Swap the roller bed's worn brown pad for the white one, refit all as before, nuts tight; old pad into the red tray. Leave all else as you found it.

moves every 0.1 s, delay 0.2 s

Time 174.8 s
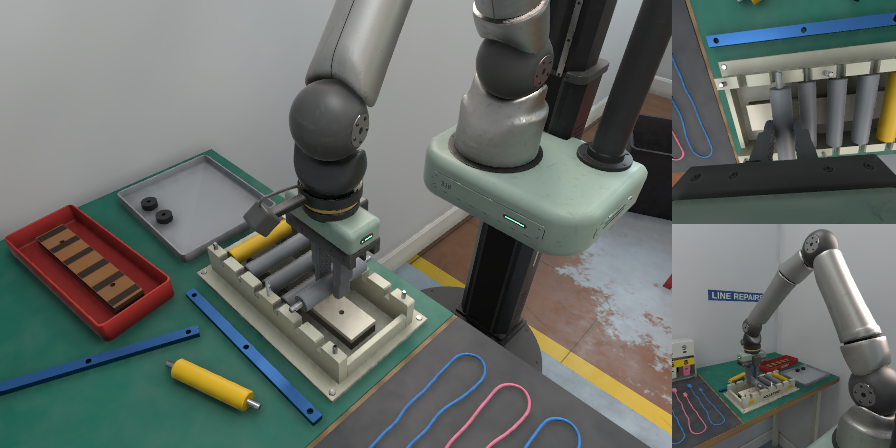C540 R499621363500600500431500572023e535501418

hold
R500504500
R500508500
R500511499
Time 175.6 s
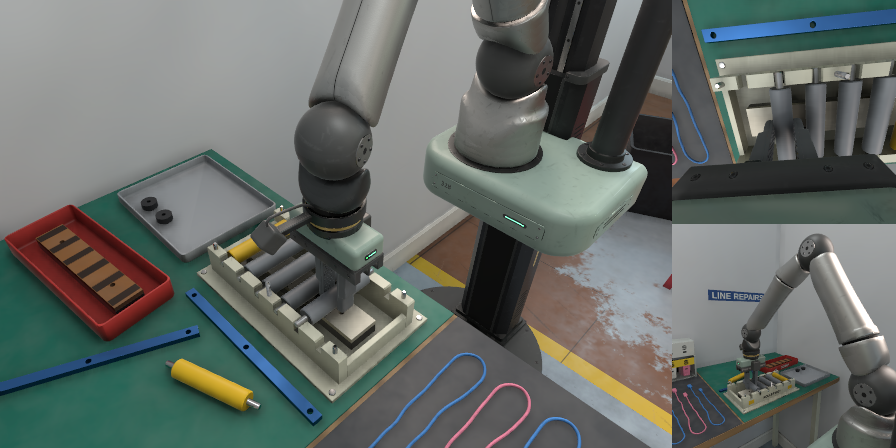C540 R499627363500600500431500573023e533503415

R500501500500500500510
R500501500500500500506
hold
hold
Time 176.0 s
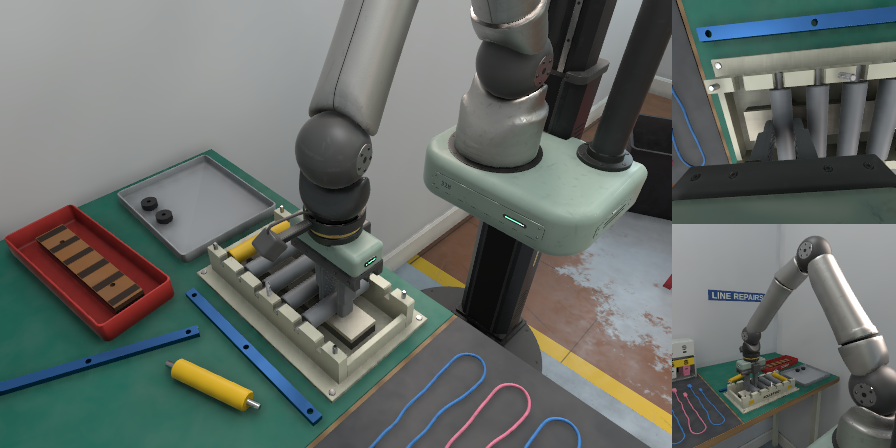C540 R499628363500600500431500573029e533503415

R500498500
R500492500
R500485500
R499474499500501500500
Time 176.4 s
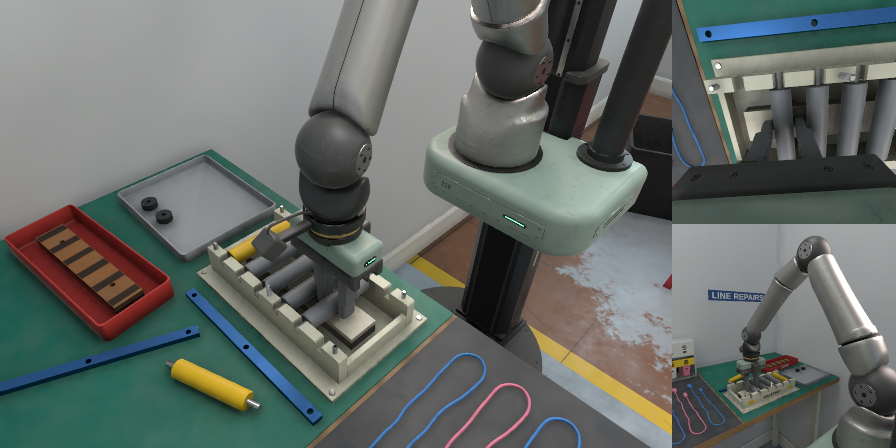C540 R499627363500600500431500573029e533503415

R495466496500505500500
R482472487500518500500
R467485477500531500500
R457502470500541500500e478522474
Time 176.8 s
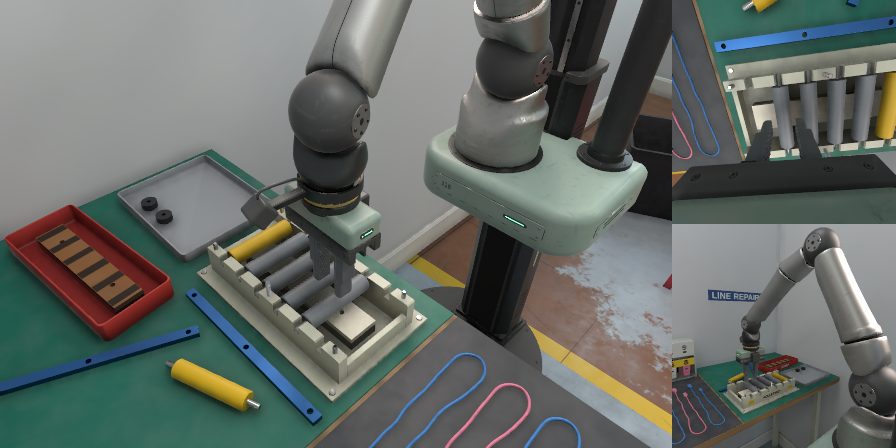C540 R495614360500600500441500581029e537500418

R453514467500546500500
R450524465500548500500
R453528466500546500500
R463523473500536501500
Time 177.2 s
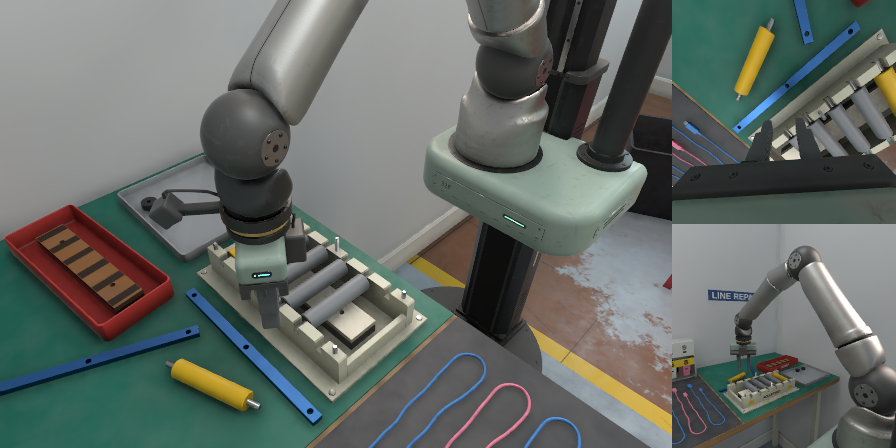C540 R474619346500600500506500600029e526513404

R474514482499525501500
R487506491499513501500
hold
hold
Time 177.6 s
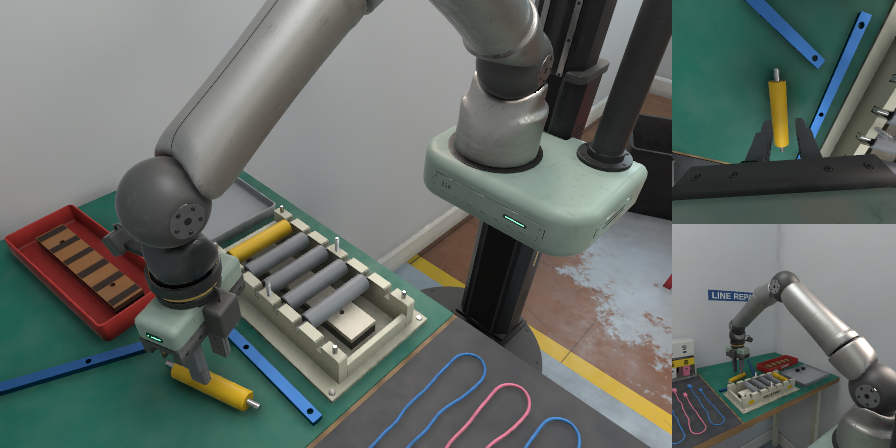C540 R462626338500600500545500589029e520525394

hold
R500511499
R500521498
R500522498
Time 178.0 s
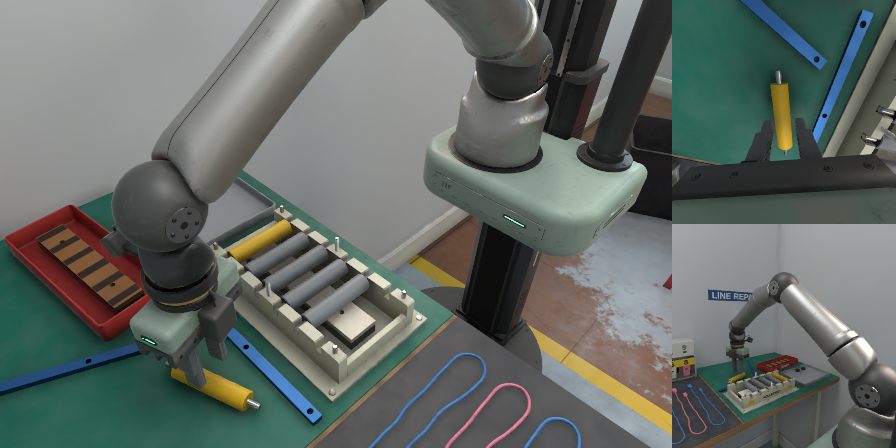C540 R462627338500600500545500589029e519526394

R500516500
R500509500
R500503500500500500471
hold
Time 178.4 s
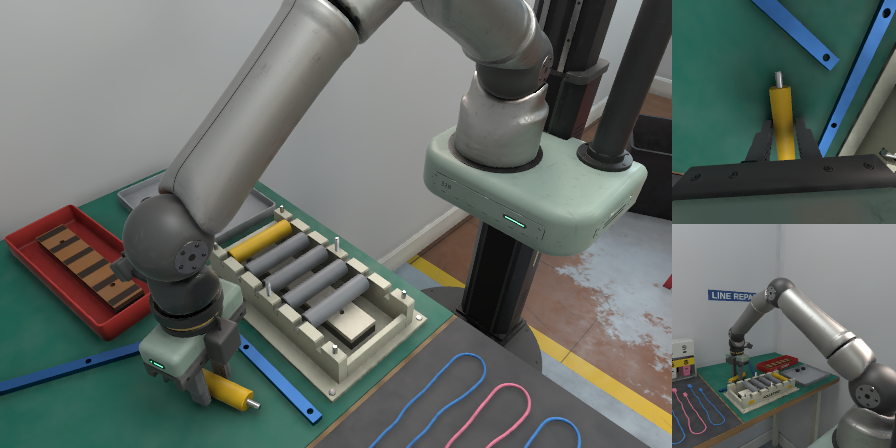C540 R462635338500600500545500590029e518530392

hold
hold
R500498500
R500495500
R502489501500498500500
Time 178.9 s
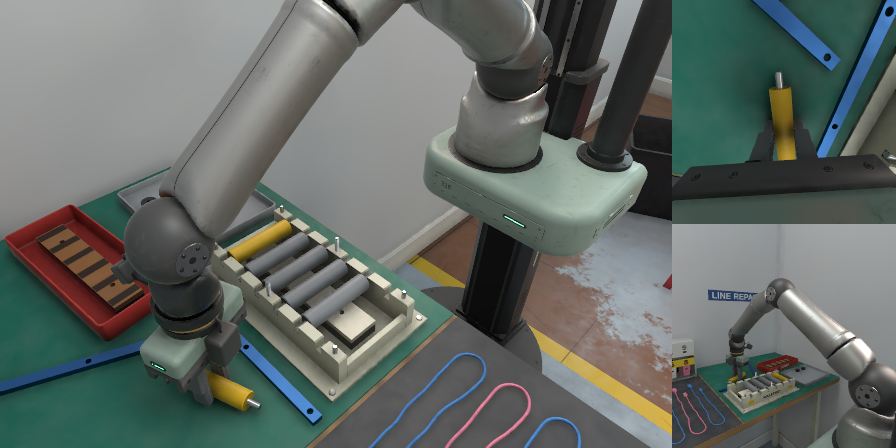C540 R462635337500600500545500590023e518530392

R510480505500492500500
R521472509500484500500
R535469515500472500500
R546471520500462499500
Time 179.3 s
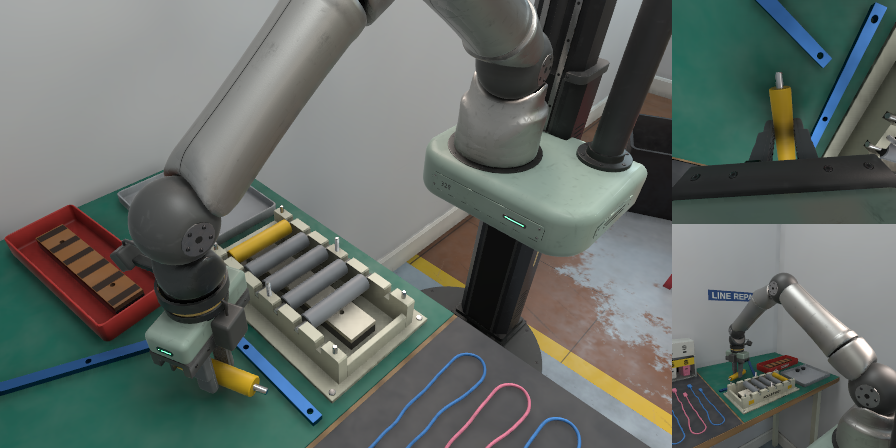C540 R467627339499600500532501595023e522522396

R553479524501457499500
R554489524501456500500
R552499522501458500500
R547506521501462499500
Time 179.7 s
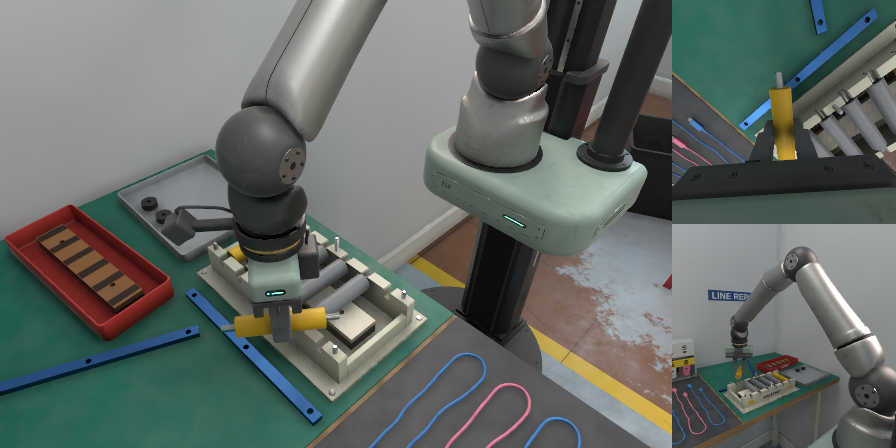C540 R489617349499600500470500596023e533506409

R534510515500472499500
R521509509500483500500
R510506504500492500500
hold
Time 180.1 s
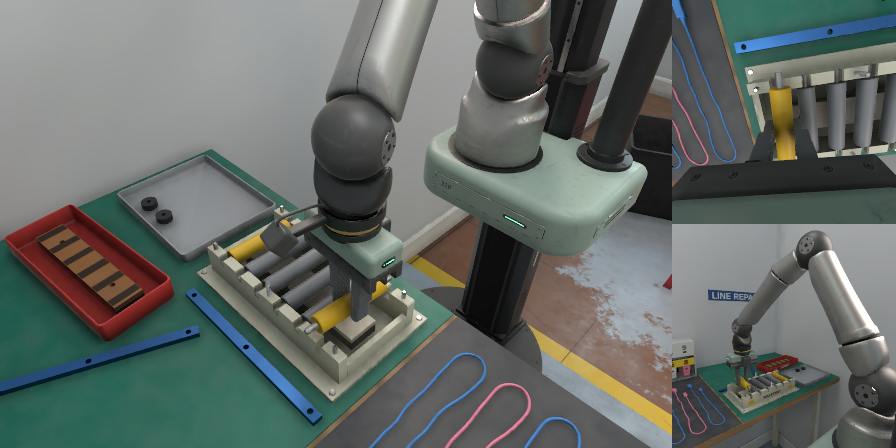C540 R505621356500600500432500574023e537501414

hold
hold
R500504500
R500508500
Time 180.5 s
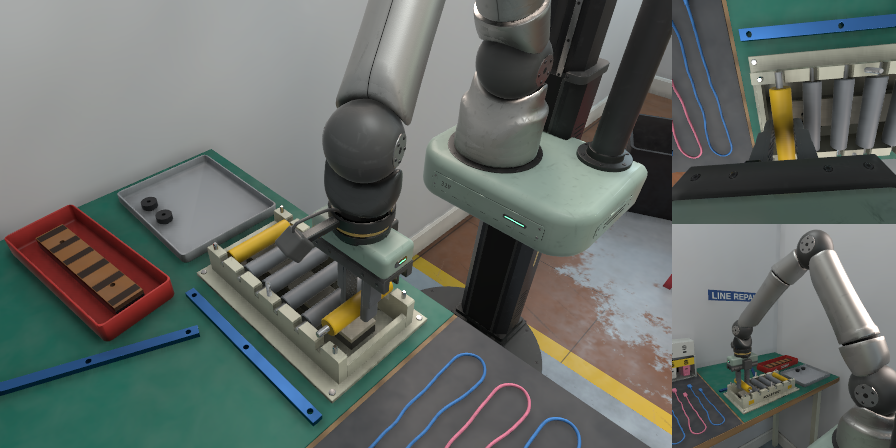C540 R506621356500600500431500572023e537501414

R500511500
R500513500
R500511500
R500507500
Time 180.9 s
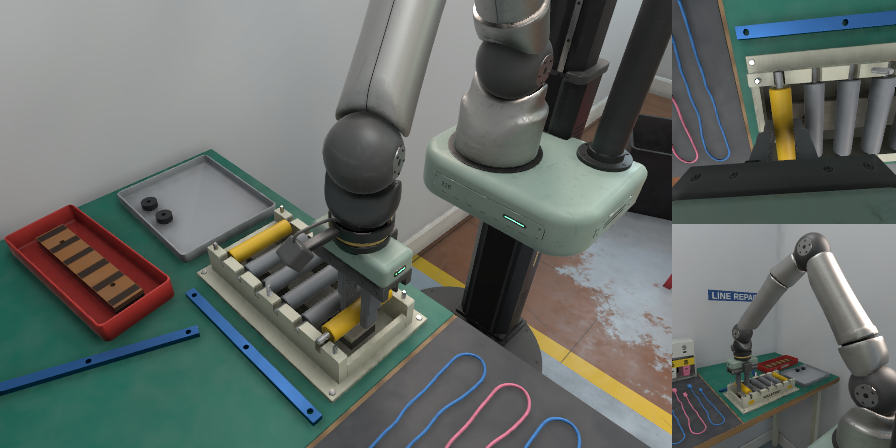C540 R506626356500600500431500572023e536503412

hold
R500501500501500500510
R500500500500500500506
R500498500
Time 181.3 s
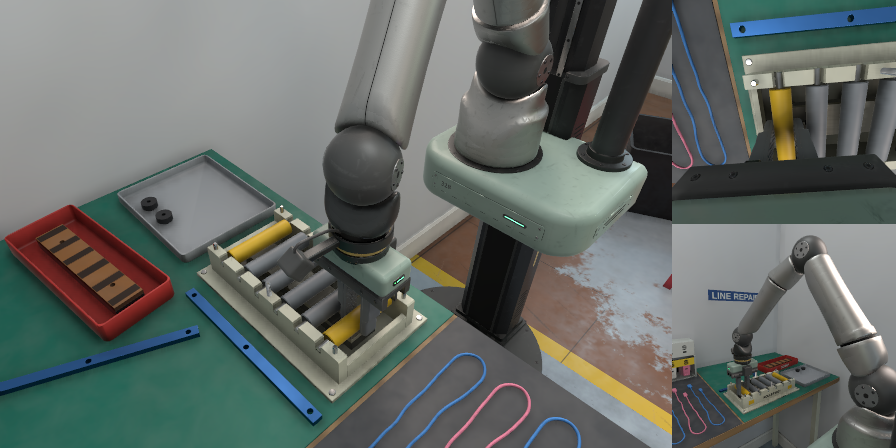C540 R506628356500600500431500572033e535504411

R500492500
R500485500
R498474500
R494466499500501500495
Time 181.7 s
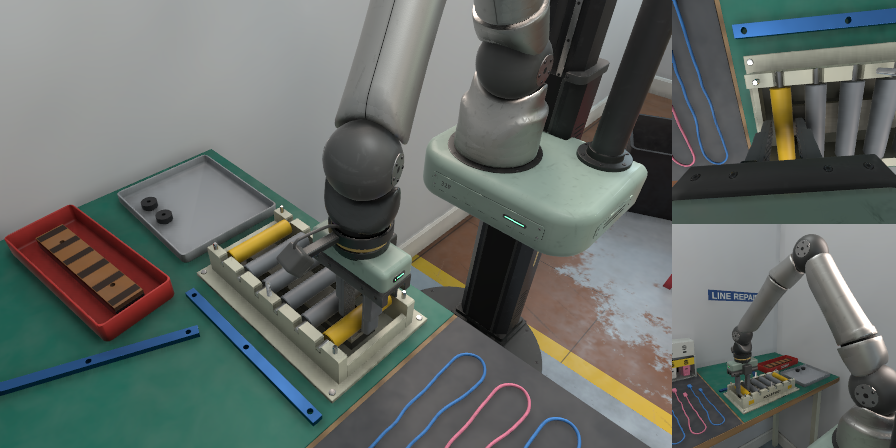C540 R506625356500600500431500572029e536502413

R480472498501503500500
R463483496501505499500
R450494494500507499500
R443500493500508500500e469519491
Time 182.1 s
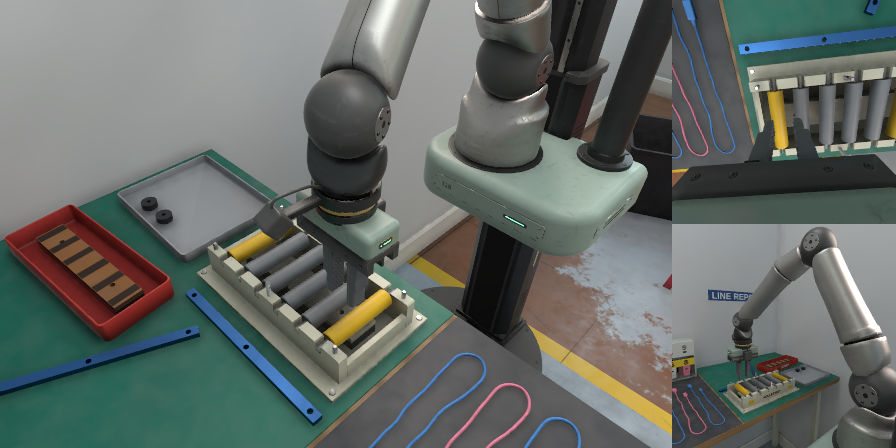C540 R497613355500600500434500575024e536501416

R440505492500508500500
R439509493500508500500
R441512493500508501500
R440515493499509501500
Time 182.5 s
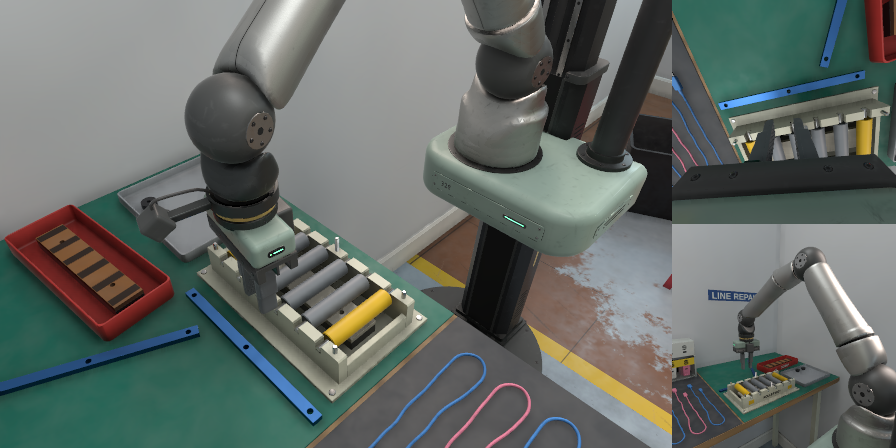C540 R471614352501600501444500583024e522511411

R440518492499509501500
R440519493500508501500
R442516493500508501500
R445512493500508501500
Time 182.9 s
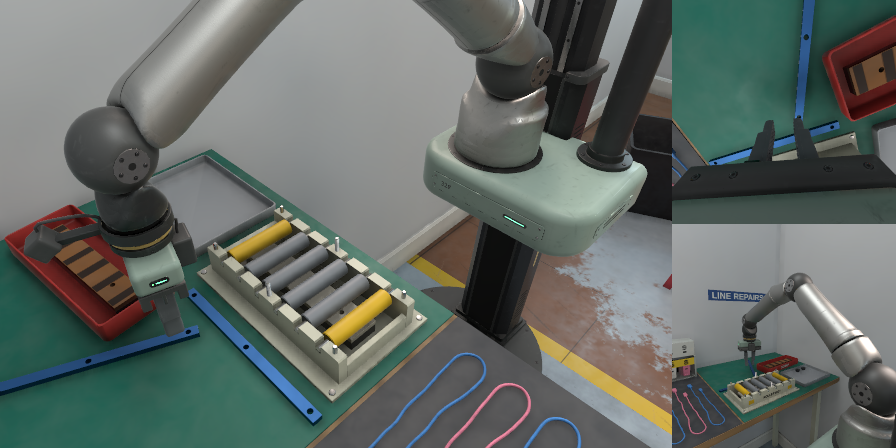C540 R444622349500600500455500589024e506529405

R457508495500506500500
R471506496499504500500
R485502497
hold
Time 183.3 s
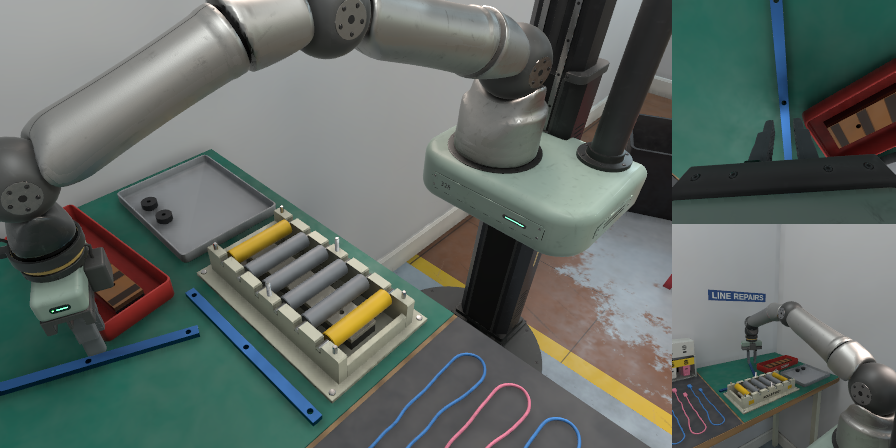C540 R424626348501600500464500593024e496552401

hold
hold
R500511500
R501522499
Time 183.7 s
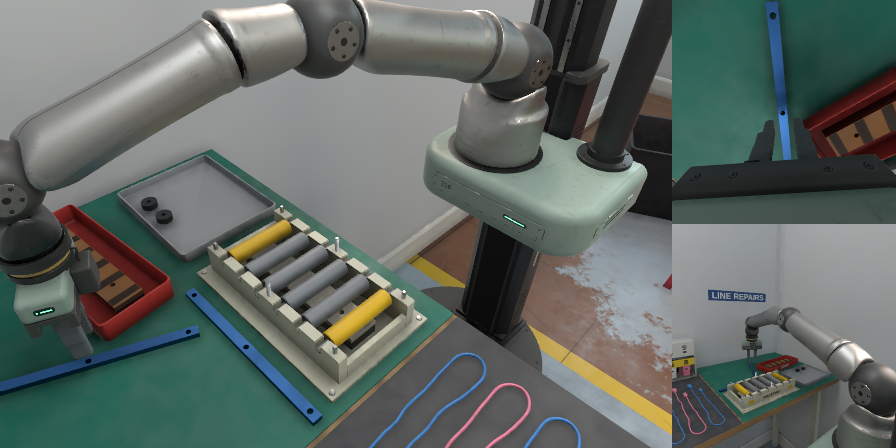C540 R423626347500600500464500593024e495553400

R500523499
R500517500
R500510500
R500503500500500500476
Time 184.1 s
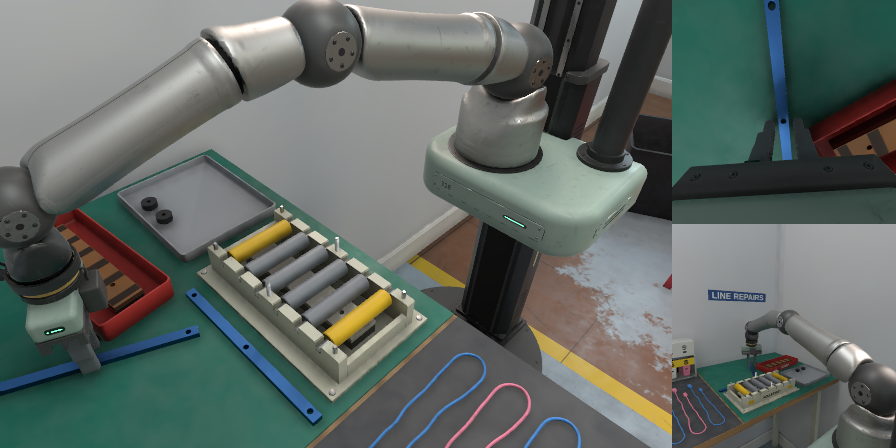C540 R423635347500600500464500593024e494557400

hold
hold
hold
R500498500
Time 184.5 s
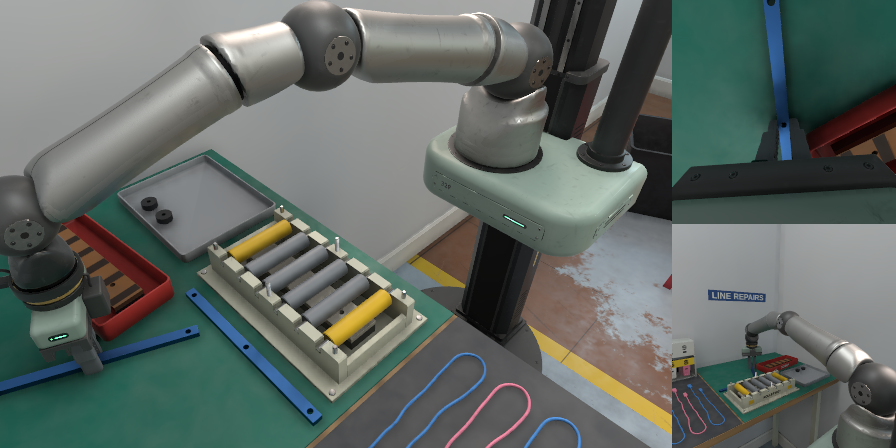C540 R423636347500600500464500593013e494557400

R500492500
R501484500
R502472501
R506462503500502500500
R519461509500509500500
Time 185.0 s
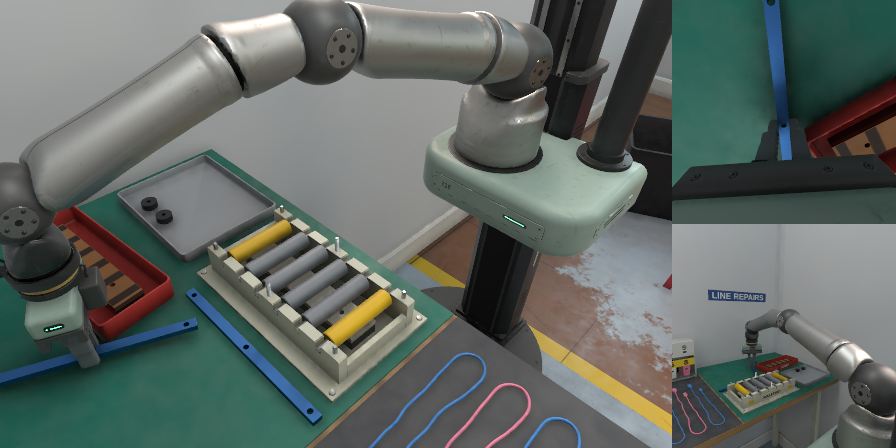C540 R424626347500600500465500594013e495553400

R534467516501515500500
R545478522501520500500
R552490525500523500500
R554497528500524500500
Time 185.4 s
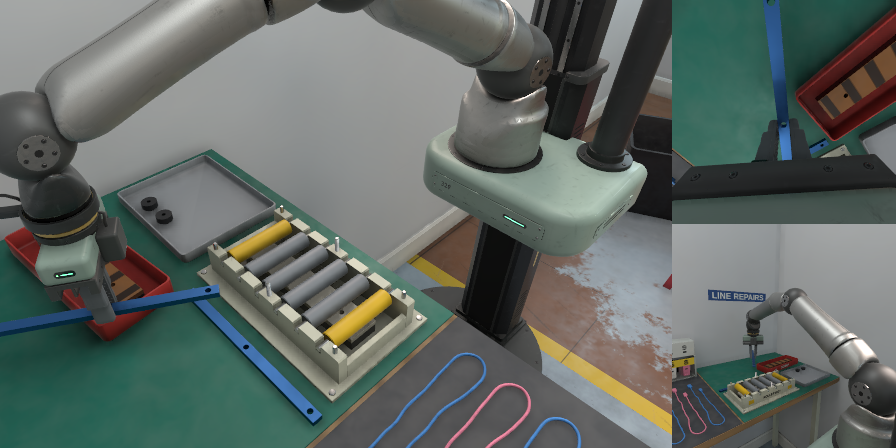C540 R437614353500600500485500599013e506529406

R555499527500524499500
R555500527501524499500
R555501527501524499500
R555500527500524499500
